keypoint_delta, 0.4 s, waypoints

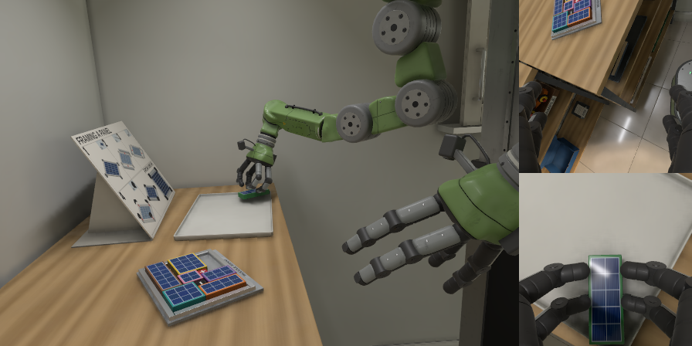R -51 313 1123, -39 89 -23, -52 0 86, 27, tips 18 -21 131, 18 21 131, -18 23 131, -18 -23 131. L 159 211 395, -53 74 41, 83 36 42, 126, tips 18 74 147, 18 -74 147, -18 -74 147, -18 74 147. Base. Camera 350, -1 23 97, 100 5 0

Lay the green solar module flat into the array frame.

R482479441528500484505500477t500500500i500501500m500496499r500502499 L501501499499499500499499500 B500500500
